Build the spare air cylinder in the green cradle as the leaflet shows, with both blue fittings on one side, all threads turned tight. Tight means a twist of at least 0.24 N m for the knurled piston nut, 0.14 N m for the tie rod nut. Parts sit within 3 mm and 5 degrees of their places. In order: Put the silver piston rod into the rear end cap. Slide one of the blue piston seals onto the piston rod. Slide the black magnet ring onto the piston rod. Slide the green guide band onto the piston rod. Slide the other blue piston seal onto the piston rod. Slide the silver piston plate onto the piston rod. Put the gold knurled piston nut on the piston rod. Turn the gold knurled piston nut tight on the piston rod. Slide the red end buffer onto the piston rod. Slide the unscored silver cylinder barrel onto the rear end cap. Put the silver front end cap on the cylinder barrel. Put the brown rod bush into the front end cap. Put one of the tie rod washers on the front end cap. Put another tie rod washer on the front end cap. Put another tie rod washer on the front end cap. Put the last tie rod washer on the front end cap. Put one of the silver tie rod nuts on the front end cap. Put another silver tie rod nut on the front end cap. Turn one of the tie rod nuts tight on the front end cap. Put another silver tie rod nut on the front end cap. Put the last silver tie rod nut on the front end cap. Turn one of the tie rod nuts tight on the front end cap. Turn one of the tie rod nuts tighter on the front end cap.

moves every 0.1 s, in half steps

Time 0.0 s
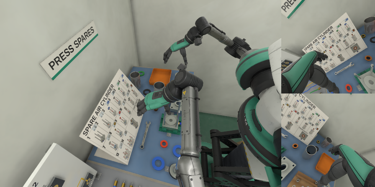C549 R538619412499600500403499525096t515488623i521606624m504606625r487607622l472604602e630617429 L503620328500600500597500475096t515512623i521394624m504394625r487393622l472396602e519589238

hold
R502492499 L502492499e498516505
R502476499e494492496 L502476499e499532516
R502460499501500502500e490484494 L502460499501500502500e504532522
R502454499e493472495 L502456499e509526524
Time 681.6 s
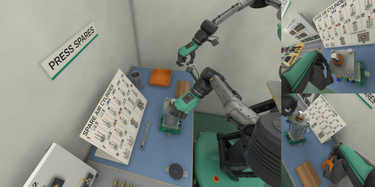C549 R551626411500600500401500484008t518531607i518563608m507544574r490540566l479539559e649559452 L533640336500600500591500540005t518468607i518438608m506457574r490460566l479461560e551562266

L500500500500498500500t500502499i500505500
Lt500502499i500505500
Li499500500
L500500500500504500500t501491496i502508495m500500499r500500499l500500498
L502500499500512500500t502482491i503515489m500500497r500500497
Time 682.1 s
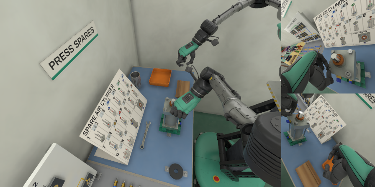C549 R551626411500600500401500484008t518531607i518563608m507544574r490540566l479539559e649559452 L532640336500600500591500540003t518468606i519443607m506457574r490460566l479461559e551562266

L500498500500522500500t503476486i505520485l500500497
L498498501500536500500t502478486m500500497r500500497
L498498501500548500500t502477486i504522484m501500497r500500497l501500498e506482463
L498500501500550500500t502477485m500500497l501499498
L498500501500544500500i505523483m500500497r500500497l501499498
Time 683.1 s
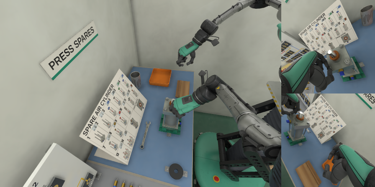C549 R551626410500600500401500484008t518531607i518563608m507544574r490540566l479539559e649559452 L532640335499600500600501495002t522466607i518442609m506456565r490460558l479459553e554559255

hold
Lt498487493i503513492
Lt500500499i500501500m500501501r500501501l500500501
Lt500501500i500499500
Lt500502500i500498500
Lt500502500i500498499
Lt500503500i500497500
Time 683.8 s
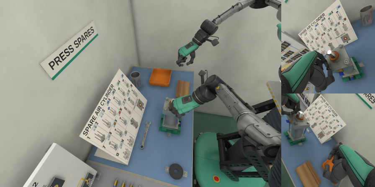C549 R551626411500600500401500484008t518531607i518563608m507544574r490540566l479539559e649559452 L532640336499600500600501495005t522468607i518440609m506456564r491460558l478459553e553559255

L500500500t500504500i499497500
Lt498502500i499497500m500500503r500500502l500500501
Lt497500500m500500506l500500503
Lt497498500i500499499m500500506r499499504l501502505
Lt498499500m500500506r500500504
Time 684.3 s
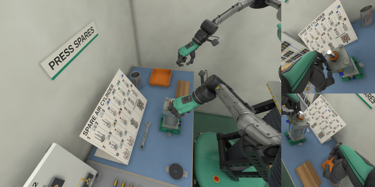C549 R551626411500600500401500484008t518531607i518563608m507544574r490540566l479539559e649559452 L532640336500600500600500495009t519470607i518436608m506457569r490460560l479460556e553559255

Lm500500504r500501503
Lt499500500r500500502l500500502
Lm500500502r500500502
Li500501500
L500500500500494500500r500500502
L501500502502484499500
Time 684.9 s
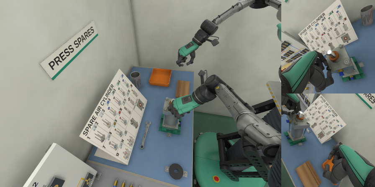C549 R551626410500600500401500484008t518531607i518563608m507544574r490540566l479539559e649559452 L532640336500600500600500497008t518470607i518436608m506457574r490460565l479461559e553559255

L501500502502472499500
L503498501500462500500e493506535
L503498501499466498500t500495500i501505500
hold
L499502498500496500500i501505500
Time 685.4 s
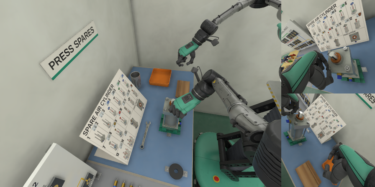C549 R551626411500600500401500484008t518531607i518563608m507544574r490540566l479539559e649559452 L532640336501600500598499522003t518467607i518440608m506457574r490460566l479461559e552560261

Lt500501500i500501500
Lt500493495i501508495m500500498r500499499l500500499
Lt502483489i503516489m500500497r500500497l500500497
L500500500498506501500t503477485i505520485m500500497
L500498500498514501500m500500497r500500497l501499497
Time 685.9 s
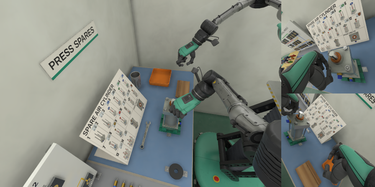C549 R551626411500600500401500484008t518531607i518563608m507544574r490540566l479539559e649559452 L532640336500600499598500519001t518466606i518442607m506457571r491460563l479461557e552560261

L500498500500524500500t503476485i505522485m500500497r500500497l501499498
L498500501502536499500m500500497r500500497l501499498e506488472
L499500503502540499500m500500497r500500497l500500498
L499500503500540500500
L500500504500530500500t500477483i505523483m500500497r500499497l500500498
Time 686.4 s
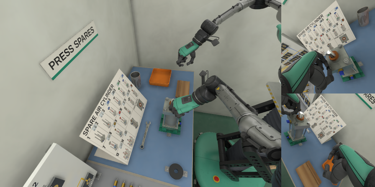C549 R551626410500600500401500483008t518531607i518563608m507544574r490540566l479539559e649560452 L532639336500600500599500488001t521466607i518441609m507457567r491460559l479460553e554558254

L500502504500516500500
hold
Lm500499498r499499499l500499499
hold
hold
Lt499487492i503513492
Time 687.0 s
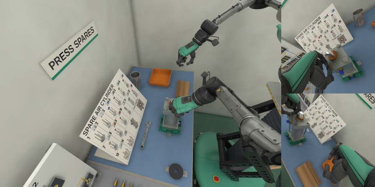C549 R551626410500600500401500484008t518531607i518563608m507544574r490540566l479539559e649560452 L532640336500600500599500484002t521466607i518441609m507456563r490459557l478459552e554558252

Lt499500500i500501500m500501501r501500500l500501500
L501502502t500501500i499499500
Lt501502500i498498500
Lt501502500i499498500
Lt500503501i499497500
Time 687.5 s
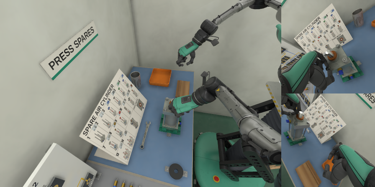C549 R551626411500600500401500484008t518531607i518563608m507544574r490540566l479539559e649560452 L532640336500600500599500483005t522468607i518439609m507457564r491459557l478460552e554558252

Lt500502500i499497499
Lt499501500m500500502r499501502l501500501
Lt498500499m500500505l500500503
Lt497500500m500500506r499501505l500501503
Lt497500500m500500506l500501505
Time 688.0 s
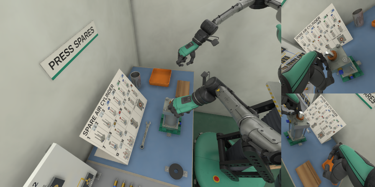C549 R551626411500600500401500484008t518531607i518563608m507544574r490540566l479539559e649560452 L532640336500600500599500484008t519469607i518436608m507457570r490460561l478460555e554558252

Lt498500500m500500505r500500503
Lr500500502l501500504
Li500501500r500500502l500500502
Lr500500502
L500490500500502500500t500501500i500499500r500500502l500500501
L498474501i500499500r500500502
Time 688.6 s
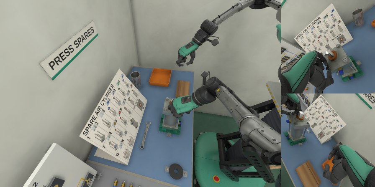C549 R551626411500600500401500484008t518531607i518563608m507544574r490540566l479539559e649560452 L532639336500600500599500483008t518470607i518436608m507457574r490460565l478461559e554558252

L490458503500514500500e509474482
L477448507500536500500e515466468
L463452512500552500500
L451474513500558500500
L445496514502558499500
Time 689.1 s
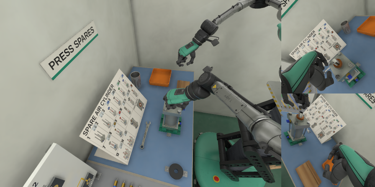C549 R551626410500600500401500484008t518531607i518563608m507544574r490540566l479539559e649559452 L524628339500600499587500450009t518470607i518436608m507457574r490460566l478461560e557552246

L449520514502556499500
L462534510500542500500e494512510
L480536505501524502500e495508512
L493524504501512502500e496506506
L500512500
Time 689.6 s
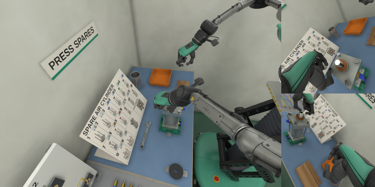C549 R551626411501600500401501484008t518531607i518563608m507544574r490540566l479539559e649559452 L516636341500600500566500425009t518470607i518436608m507457574r490460566l478461560e556555247

L500500500
hold
hold
L499504498502490499500t500499500i500501500
L499510498502480499500
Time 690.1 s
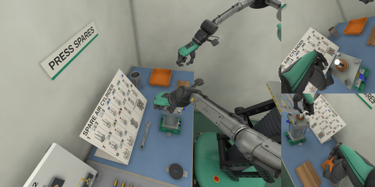C549 R551626411500600500401500484008t518531607i518563608m507544574r490540566l479539559e649559452 L516636341500600500568500427009t518470607i518436608m507457574r490460566l478461560e556555247

L499514498500476500500
L500514500500474500500
L502514499500476500500
L502512499500480500500t500498500i501503500
Lt500496500i501505500
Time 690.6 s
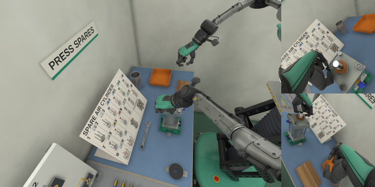C549 R551626411500600500401500484008t518531607i518563608m507544574r490540566l479539559e649559452 L516640341500600501582500443007t518469607i518437608m507457574r490460566l478461560e555559249

Li501505500
Lt500497500i500505500
Lt500498498i500504498
L500500500t501489493i502512492m500499498r500499498l501500498
L500500500500502500500t503480487i505520485m500500497r500500497
L500500500500508500500t503477485i505522484m500500497r500500497l501500497
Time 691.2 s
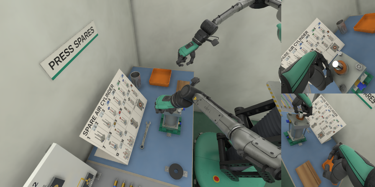C549 R551626411500600500401500484008t518531607i518563608m507544574r490540566l479539559e649559452 L516640341500600500582500443002t518466606i518441608m507457571r490460564l479461558e555559249

L500498500500518500500t503476485i506523483m500500497r500500497
L501500502500530500500t503476484m500500497r500500497l501500497
L501500502500540500500m500500497r500500497e503484496
L502500504500544500500m500500497r500500497l500500498
L502500504500538500500m500500497r500499497l500500498
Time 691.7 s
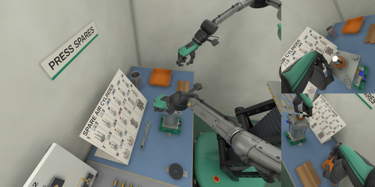C549 R551626410500600500401500484008t518531607i518563608m507544574r490540566l479539559e649559452 L515640340501600500560500420002t521466607i518441609m507456567r490460559l479461554e556556248

L504500503500524500500
Lt499476483i506524481m500500497r500499498l500499498
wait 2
Lt499487493i503514492
L504500503t500501500i500501500m500500501r500500501l500501501
Li500499500
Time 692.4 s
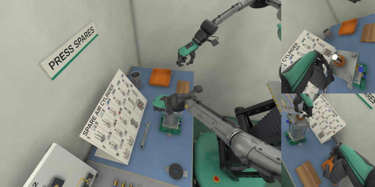C549 R551626410500600500401500484008t518531607i518563608m507544574r490540566l479539559e649559452 L515640341500600500555500416002t522466607i518441609m507456563r490459557l478460552e556556248

Lt500502500i500498500
Lt500502500i500497500
Lt500503500
Li499497500
Lt500501500i499497500
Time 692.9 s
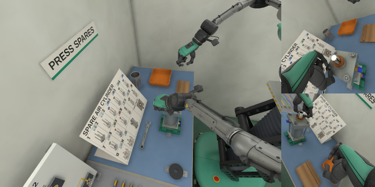C549 R551626411500600500401500484008t518531607i518563608m507544574r490540566l479539559e649559452 L516640341501600500555500416008t522470607i518438609m507456564r490459558l478461553e556556248

Li499497500
L499500498
hold
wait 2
L500500500500490500500
L500500500500478500500
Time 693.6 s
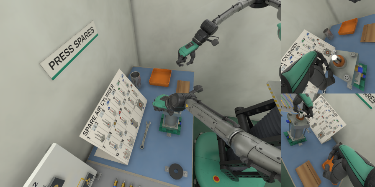C549 R551626411500600500401500484008t518531607i518563608m507544574r490540566l479539559e649559452 L516640341501600500557500418009t522470607i517435609m507456564r490459558l478461553e556556248

L501500502500466500500i500501500
L501498502500460500500t496497499i501504499m499500510r500501508l501500507
L500498500501474502500t496495499i501506499
Li501506499
Lt499500500i501505500l500500501
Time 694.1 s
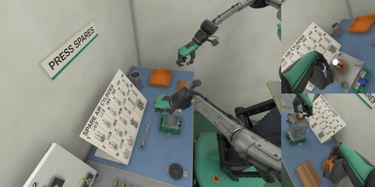C549 R551626411500600500401500484008t518531607i518563608m507544574r490540566l479539559e649559452 L516640341500600501575500434003t518467606i518441608m506457574r491460566l479461560e556558248

Lt499502500i500501500
Lt500493496i501508495m500500499r500499499l500500499
Lt502483491i503515490m501500497r500500497l500500497
Lt502485492i503513491l501500497
Lt501489495i502511495m500500497r500500497
Lt502487493i503513493m500500497r500500497l501499498
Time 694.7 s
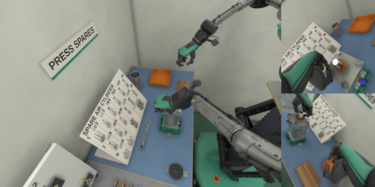C549 R551626411500600500401500484008t518531607i518563608m507544574r490540566l479539559e649559452 L516640341500600501575501434002t518466606i518442608m506457570r491460562l479461556e556558248

Lt501484492i503515491m500500497l500500498
Lt502482489i504517488m500500497r499500497l500500498
Lt502484491i504515490m500500497l500500498
L500500500500502500500t502482489i504518488m500500497r500499497l500499498
L501500502500506500500t502480488i504519487m500500497l500499498
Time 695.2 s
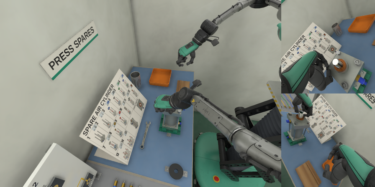C549 R551626411500600500401500484008t518531607i518563608m507544574r490540566l479539559e649559452 L516640341500600501574501433002t518466606i518442608m507456565r490460558l479460553e556558248

L502500504500512500500t503478486i505521485r500499498l500499498
L504500503500514500500t503477484i505522483m500499498
L504500503499510498500r499499499l500499499
Lm500499499
hold
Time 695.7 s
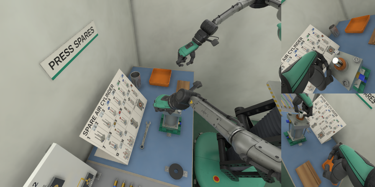C549 R551626410500600500401500484008t518531607i518563608m507544574r490540566l479539559e649559452 L516640341500600500569500428002t519466606i518442608m507455563r490458557l478458551e556557248

L504500503500502500500r500498499
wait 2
L501502502t501487493i503513493r500501500
Lt500500501i500501500
Lt499501500i499499500
L501502502t499502500i499498500
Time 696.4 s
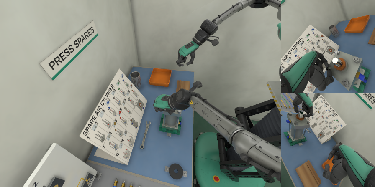C549 R551626410500600500401500484008t518531607i518563608m507544574r490540566l479539559e649559452 L516640341500600501569500427004t519467607i519441609m507455563r490458556l478458551e556557248

L500500500t500502500i499498500
Lt500503500i499497499
Lt500504500
Lt500501500i500497500m500501503r500501502l500501501
Lt499499500m500501506r500501504l500500503
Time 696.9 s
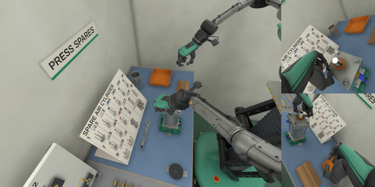C549 R551626411500600500401500484008t518531607i518563608m507544574r490540566l479539559e649559452 L516640341500600500569500427009t519471607i518437608m507456564r490459557l478459552e556557248

L500496500t499499500i500498500m500500506l500501503
L502482499500498500500m500500506r500501506l501502506e500486500
L504466498500494500500m500500505e504480496
L513458496500474500500m500500504r500500504l500500503e505482493
L525458492500454500500r500500502l500500502e504482496
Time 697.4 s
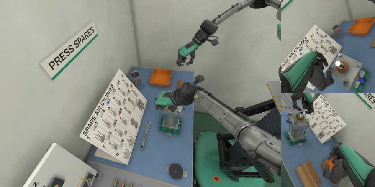C549 R551626410500600500401500484008t518531607i518563608m507544574r490540566l479539559e649559452 L518633340500600500578500437009t518470607i518435608m507456573r490460564l478460558e557554247

L533462490500444500500r500500502e502482504
L536468491500440500500m500500501
L541488488499440498500
L543506487497440499500
L541524488498442501500e485506546
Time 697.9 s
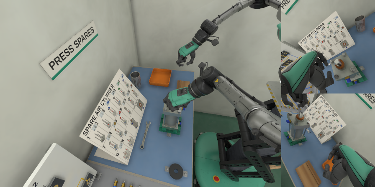C549 R551626410500600500401500484008t518531607i518563608m507544574r490540566l479539559e649559452 L528629337500600501599500488009t518470607i518435608m507456574r490460566l478461559e555552251

L534532492500448500500e485512546
L521534494499466498500e489514537
L510528497497484499500e491512522
L505518497497494499500
L502504499500498500500
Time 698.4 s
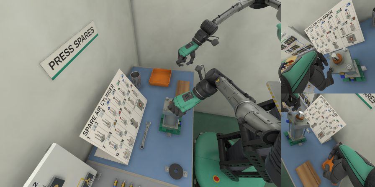C549 R551626411500600500401500484008t518531607i518563608m507544574r490540566l479539559e649559452 L532636336500600500599500510009t518470607i518435608m507456574r490460566l478461559e553555259

hold
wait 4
L501500502
hold
hold
hold
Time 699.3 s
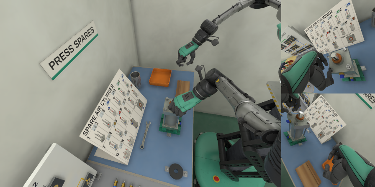C549 R551626411500600500401500484008t518531607i518563608m507544574r490540566l479539559e649559452 L532636336500600500599500510009t518470607i518435608m507456574r490460566l478461559e553555259

L500506500t500499499i500502499
L500514500t500496498i500504498m500500498r500500498l501500499
L500518500500498500500t500499500i500501500m499500500r499500500l501500500
L500516500m500500501r500500501
Lm500500501r500500501l500500501
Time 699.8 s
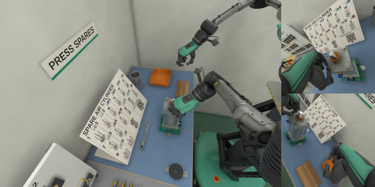C549 R551626411500600500401500484008t518531607i518563608m507544574r490540566l479539559e649559452 L532640336500600500599500511007t518469606i518437608m506456574r490460566l479461559e553557260

hold
Lt500498500i500503500
Lt500495500i501505500
hold
Lt500501500i501505500
Lt500498498i500504498
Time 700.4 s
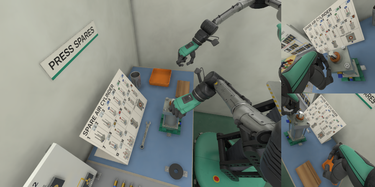C549 R551626411500600500401500484008t518531607i518563608m507544574r490540566l479539559e649559452 L532639336500600500599500511003t518467607i519441608m506456574r490460566l479461560e553557260

Lt501488492i502512492m500500497r500500497l500500498
Lt502482490i503515490l501500497
Lt501488494i502511494m500500497r500500497
Lt501486493i502513493m500500497r500500497l501499497
L500500500500504500500t502484491i503515491m500500497r500500497
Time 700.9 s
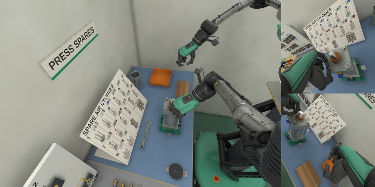C549 R551626411500600500401500484008t518531607i518563608m507544574r490540566l479539559e649559452 L532640336500600500599500511002t518466606i521442608m506456570r490460562l479461556e553557260

L499500503500510500500t502481489i501517488m500500497r500500497l500500498
L499500503500512500500t503479487i497517487m500500497r500500497l500500498
L499500498499510498500t506477485i502521484m500500497l500500498
L500500496500506500500t507476484i503522483m500500497r500499497l500499498
L500500496500502500500i504522483m500500497l500499498
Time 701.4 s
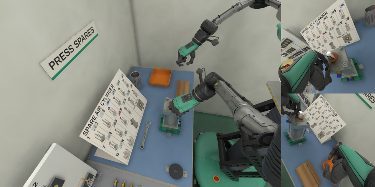C549 R551626411500600500401500484008t518531607i518563608m507544574r490540566l479539559e649559452 L532639337500600500600500502002t514466607i519442608m507456565r490460558l478459553e553557259

Lm500499498
hold
Lt508476483m500499499r500498499l500499499
hold
Lt507481488i503518488r500499500
Lt503493497i501507497r500501500l500501500
Lt500501500i500499500m500500501l500501501
Lt500502500r500501500
Lt499503500i499497500
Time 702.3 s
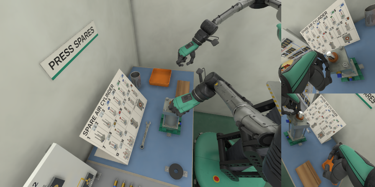C549 R551626411500600500401500484008t518531607i518563608m507544574r490540566l479539559e649559452 L532640337500600500600500502004t514467607i519441609m506455563r490459556l478459552e553557259

Lt499503500i499497500
Lt499503500i499496500
Lt501502500m500501501r500500502l501500501
Lt503500500m500501505r500501504l501502503
Lm500500506l501502506
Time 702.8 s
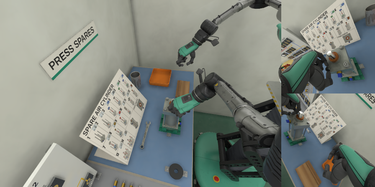C549 R551626411500600500401500484008t518531607i518563608m507544574r490540566l479539559e649559452 L532640337500600500600500503009t515470607i518436609m506456567r491460559l479460554e553557259

Li500500499m500500506r500501506
Lt502499499m500500505
Lt501500500m500501504r499499503l500500502
L499500498t501500500r499500502
L500500496500494500500m500500502r500500502l500500501
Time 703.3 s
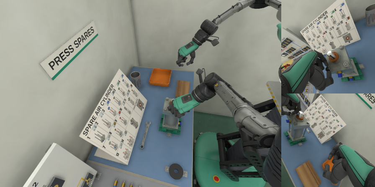C549 R551626411500600500401500484008t518531607i518563608m507544574r490540566l479539559e649559452 L532640336500600500600500503008t517470607i518436608m506457573r490460565l478461559e553557258

L501500493500488500500
L501500493500484500500
L501500497500482500500
L502500499500488500500
hold
